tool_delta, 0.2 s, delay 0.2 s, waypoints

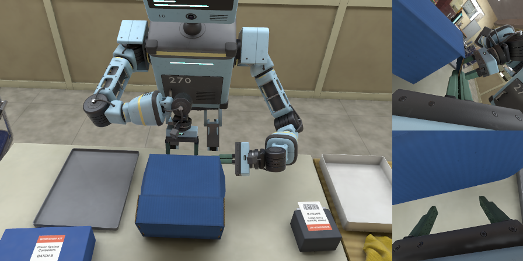R -42 814 868, -1 96 -27, -100 1 4, 90. L 75 769 813, -98 15 14, 3 -57 82, 2. Base. Camera 934, 1 62 79, 100 -1 0

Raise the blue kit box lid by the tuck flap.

R505502504 L500500501499501500499 B500500500
